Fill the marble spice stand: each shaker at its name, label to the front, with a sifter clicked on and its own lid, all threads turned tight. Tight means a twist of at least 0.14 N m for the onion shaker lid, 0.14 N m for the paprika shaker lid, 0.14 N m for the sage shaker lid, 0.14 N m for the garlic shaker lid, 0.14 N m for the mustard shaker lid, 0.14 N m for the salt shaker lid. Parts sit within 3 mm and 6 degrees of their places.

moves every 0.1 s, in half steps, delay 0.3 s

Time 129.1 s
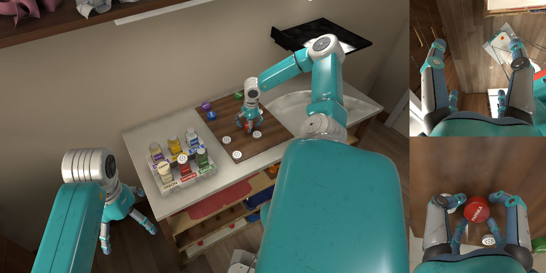C548 R541716458500600500504500600054t500466623i534500623m500534623r467500624e598618445 L447640314501600501537499593126t500573623i573500623m500427623r427500623e454598243

Rt500505500i495500500m500495500r506500500
Rt500500501i499500500m500498500r501500499
Rt500508497i487500496m500488496r514500495
Rt500517493i475500489m500476490r525500488
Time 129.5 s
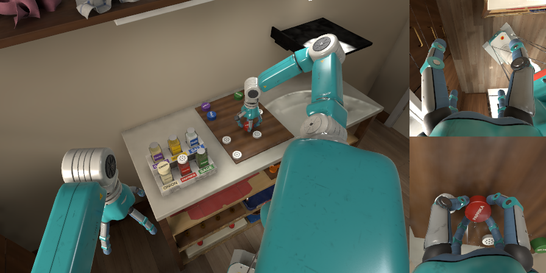C548 R541716458500600500504500600044t500472623i529500623m500529623r472500624e598618445 L447640314501600501537499593126t500573623i573500623m500427623r427500623e454598243

Rt500523488i467500482m500468483r533500481
Rr532500482
hold
Rt500521490
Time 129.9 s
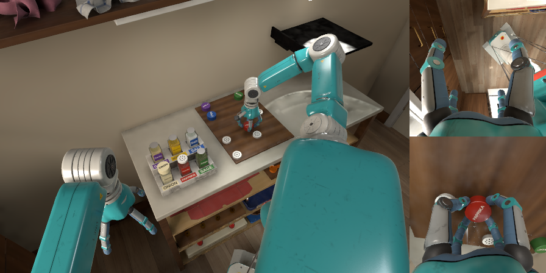C548 R541716458500600500504500600040t500473623i528500623m500527623r474500623e598618445 L447640314501600501537499593126t500573623i573500623m500427623r427500623e454598243

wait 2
R500482498
R495464495
R480446483500492500500
R466436469500482498500
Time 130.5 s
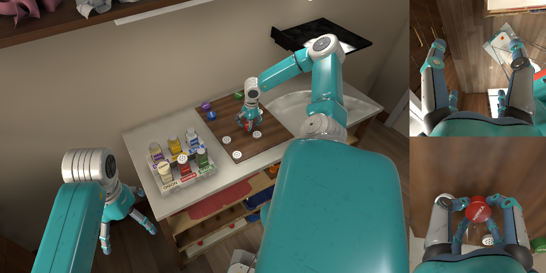C548 R541716458500600500504500600039t500474622i527500623m500527623r474500623e599618445 L447640314501600501537499593126t500573623i573500623m500427623r427500623e454598243

R446432452500460500500
R432434439498440500500
R421440432498430500500e453512515
R416444427500426500500
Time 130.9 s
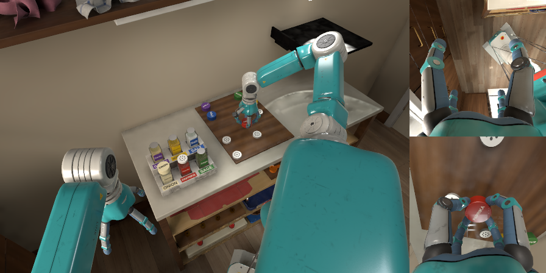C548 R537706454500600500498500600039t500474622i527500623m500527623r474500623e599615444 L447640314501600501537499593126t500573623i573500623m500427623r427500623e454598243

R412448424500424500500
R410454422500424500500
R410456422500426500500
R411456420500426500500e391516498
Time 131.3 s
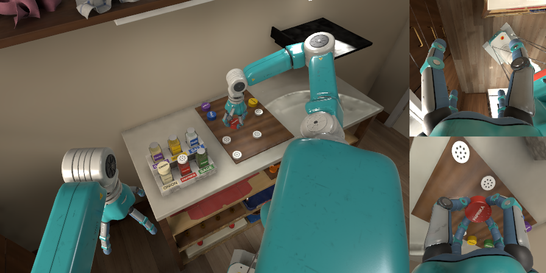C548 R521693440500600500451500587039t500474622i527500623m500527623r474500623e590617447 L447640314500600501537499593126t500573623i573500623m500427623r427500623e454598243

R409460420500424500500e386512489
R409464420500424500500e388512481
R412470422498428500500e389512472
R416478427500432500500e396510465
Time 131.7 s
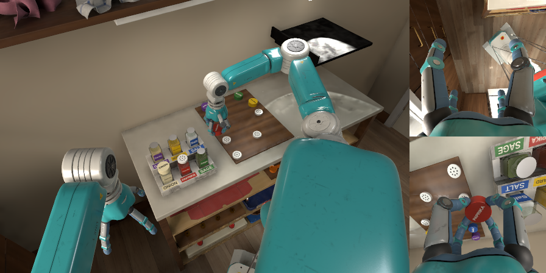C548 R501684423500600500412500547039t500474622i527500623m500527623r474500623e569622449 L447640314500600501537499593126t500573623i573500623m500427623r427500623e454598243

R425490434500440500500e410512463
R436500442500450502500e425510463
R452516457500466502500
R466526469500480502500
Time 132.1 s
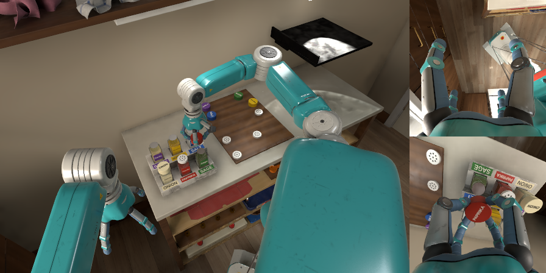C548 R480677404500600500401500489039t500474622i527500623m500527623r474500623e541625441 L447640314500600501537499593126t500573623i573500623m500427623r427500623e454598243

R482528483500490500500
R495520493
R500510498
R502504498
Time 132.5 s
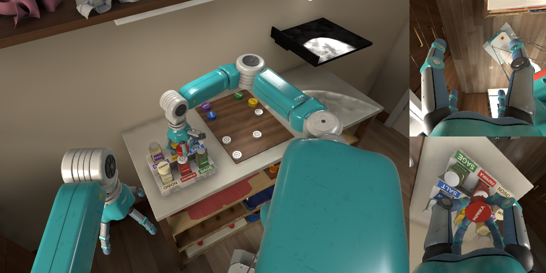C548 R471681396500600500405500468039t500474622i527500623m500527623r474500623e532628436 L447640314501600501537499593126t500573623i573500623m500427623r427500623e454598243

hold
hold
hold
hold
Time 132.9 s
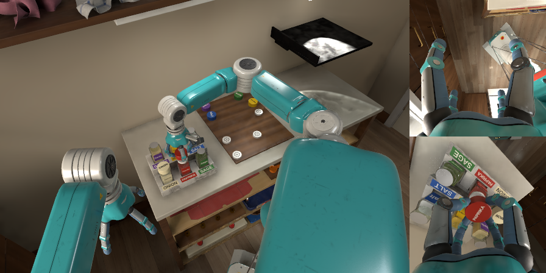C548 R470684395500600500406500467039t500474622i527500623m500527623r474500623e531630435 L447640314501600501537499593126t500573623i573500623m500427623r427500623e454598243

hold
R502498502
R501502504
R501504504r531500484
R502506500
R502508498
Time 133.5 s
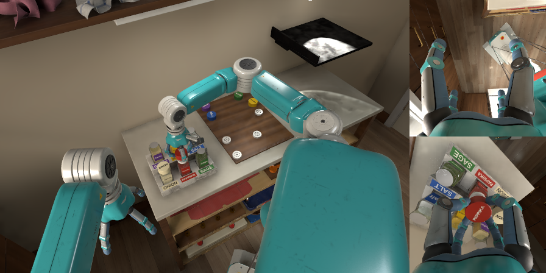C548 R470685396500600500406500467039t500474622i527500623m500527623r474500623e531630435 L447640314501600501537499593126t500573623i573500623m500427623r427500623e454598243

R502508498
R502508500
R502508500
R502508498
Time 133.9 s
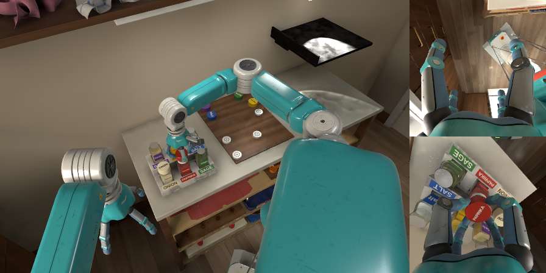C548 R470687396500600500406500467039t500474622i527500623m500527623r474500623e532631435 L447640314501600501537499593126t500573623i573500623m500427623r427500623e454598243

R502508498
R502508500
R500508500
R500508500
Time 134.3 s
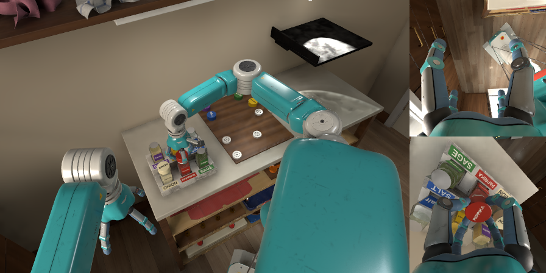C548 R470689396500600500406500467039t500474622i527500623m500527623r474500623e532632436 L447640314501600501537499593126t500573623i573500623m500427623r427500623e454598243

R502508498
R502508498
R502508500
R502506500
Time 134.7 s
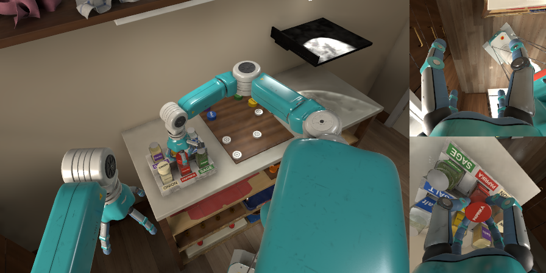C548 R470691396500600500406500467039t500474622i527500623m500527623r474500623e531633435 L447640314501600501537499593126t500573623i573500623m500427623r427500623e454598243

R502502500
hold
hold
R502500500500524500500
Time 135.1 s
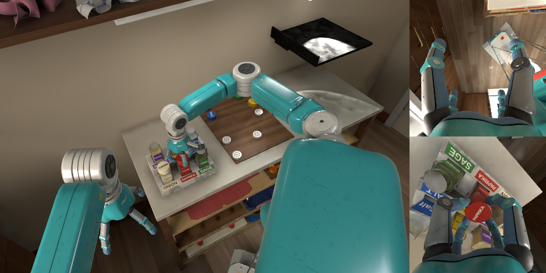C548 R470693396500600500406500467039t500474622i527500623m500527623r474500623e531634435 L447640314501600501537499593126t500573623i573500623m500427623r427500623e454598243

R502500500500550500500
R502500500500576500500
R500500500502596500500
R500500500502606500500
R500500500502608502500
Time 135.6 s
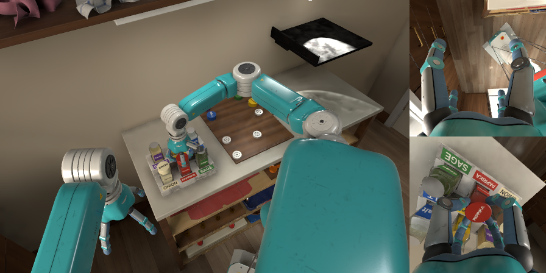C548 R470693396500600500401500483039t500474622i527500623m500527623r474500623e532634436 L447640314501600501537499593126t500573623i573500623m500427623r427500623e454598243

R500502500500608502500
R500500500500608502500
R500500500500606500500
R500502500500606500500
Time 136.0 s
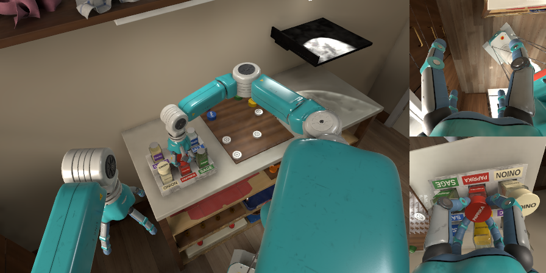C548 R470693396500600500416500554039t500474622i527500623m500527623r474500623e531635435 L447640314501600501537499593126t500573623i573500623m500427623r427500623e454598243

R500502500502608502500
R500500500502608502500e500496500
R500500500500608500500
R500500502500608500500
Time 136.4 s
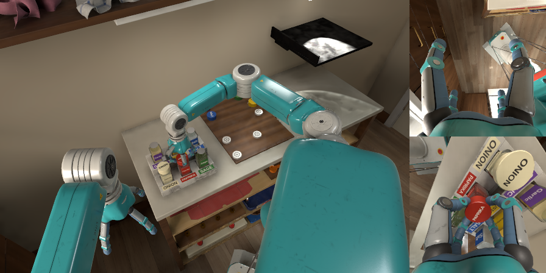C548 R470693396500600500478500597039t500474622i527500623m500527622r474500623e531635435 L447640314501600501537499593126t500573623i573500623m500427623r427500623e454598243

R500502502502608502500
R500502502502608502500
R500500502502608502500
R500502502502608500500
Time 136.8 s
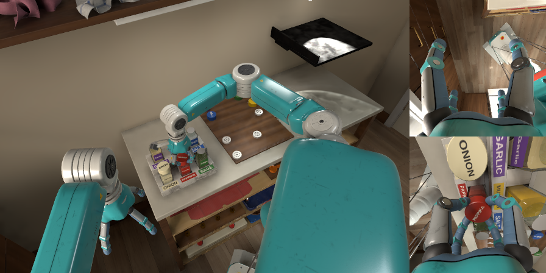C548 R470694396501600500553500585039t500474622i527500623m500527623r474500623e531635435 L447640314501600501537499593126t500573623i573500623m500427623r427500623e454598243

R500502500500606500500
R502502502500608502500
R502502502502608502500
R502500502502608500500
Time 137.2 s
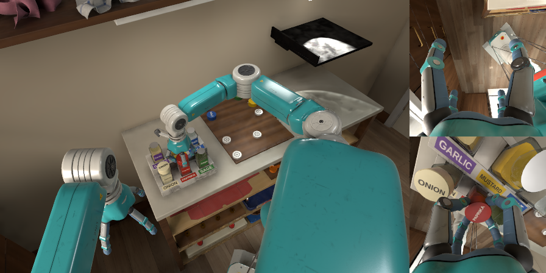C548 R470694396500600500598500522039t500474622i527500623m500527622r474500623e531636435 L447640314501600501537499593126t500573623i573500623m500427623r427500623e454598243

R502500502502608500500e500500500
R502502502502608500500
R502500502502606500500
R502500502502606500500
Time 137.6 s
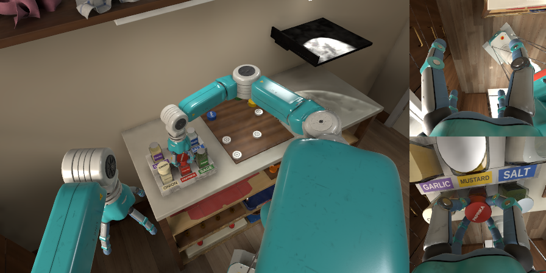C548 R470694396500600499585500447039t500474622i527500623m500527622r474500623e532637435 L447640314501600501537499593126t500573623i573500623m500427623r427500623e454598243

R502502502502608500500
R502500500502608502500
R502500500502608502500e500500500
R502500500500600500500t500516493i476500489m500476488r524500489
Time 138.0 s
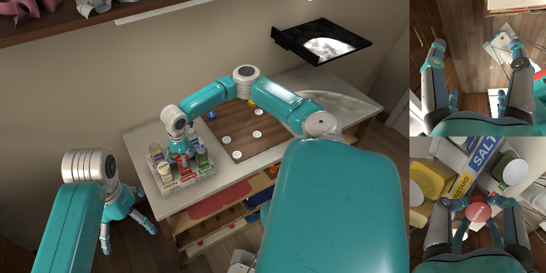C548 R470694396500600500522500403039t500474622i527500623m500527622r474500623e531637435 L447640314501600501537499593126t500573623i573500623m500427623r427500623e454598243

R502500500500562500500t500506498i491500497m500491497r509500497
R502500500500524500500t500499500i501500500m500501500r499500500
Rt500498500i502500500m500502500r498500500
Rt500497500i503500500m500503500r497500500
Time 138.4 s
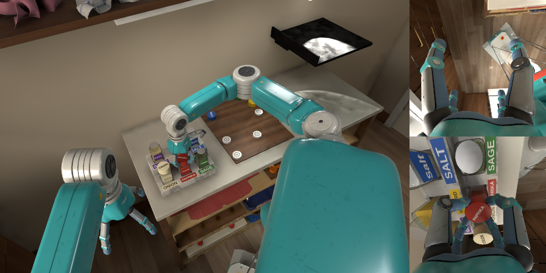C548 R470694396500600500448500415039t500474622i527500623m500527622r474500623e532637435 L447640314500600501537499593126t500573623i573500623m500427623r427500623e454598243

hold
Rt500498500r498500500
Rt500499500m500501500
R500496500500494500500r498500500
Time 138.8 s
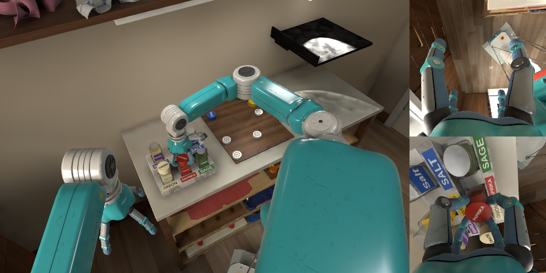C548 R470694396500600500439499421045t500471623i530500623m500530623r472500623e532637436 L447640314501600501537499593126t500573623i573500623m500427623r427500623e454598243

R500496500500468500500t500499500r498500500
R502498498500440500500i501500500m500501500
R502498498500426500500
R502496500500422500500
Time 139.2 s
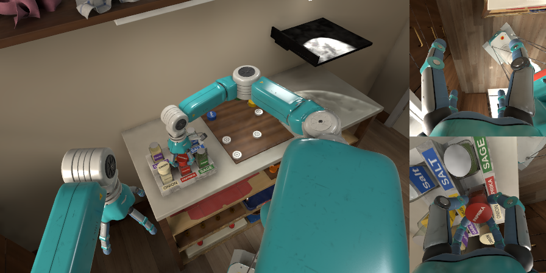C548 R470694396500600500443500418048t500469623i531500623m500531623r469500623e532637435 L447640314501600501537499593126t500573623i573500623m500427623r427500623e454598243

R500496500500422500500t500499500
R500496498500428500500
R502498498500456500500
R502498498500484500500
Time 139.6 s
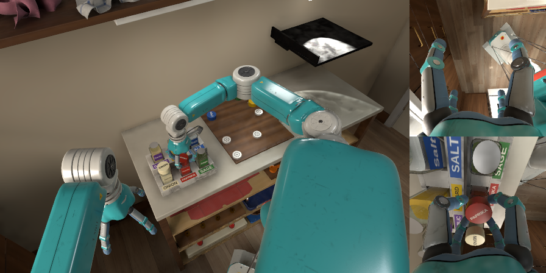C548 R470694396500600500493500400050t500469623i532500623m500532623r468500623e532637435 L447640314501600501537499593126t500573623i573500623m500427623r427500623e454598243

hold
Rt500503500i496500500m500497500r504500500
Rt500504500m500496500r505500500
Ri495500500r505500500
